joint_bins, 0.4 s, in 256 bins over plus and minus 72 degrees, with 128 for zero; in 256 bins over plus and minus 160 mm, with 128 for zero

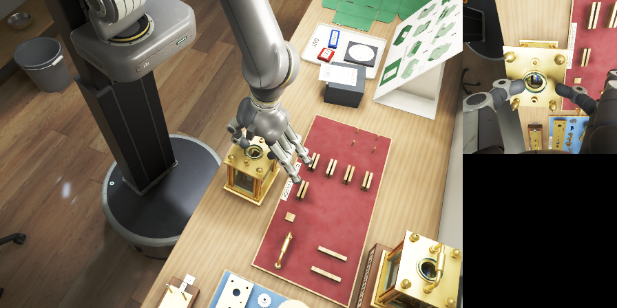R joints -5 25 -5 120 -9 43 -25, 509 4 158, -3 -1 -100, 98 21 -3, 49, tips 0 -37 167, 30 116 164, 0 36 163, -30 116 164. Torso joints 872. Base. Camera 799 -410 885, -38 41 -83, 75 66 -1

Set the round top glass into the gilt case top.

128 126 128 128 127 130 128 77 128 133 123 128 129 127 128 119 126 128 132 124 128 128 128 128
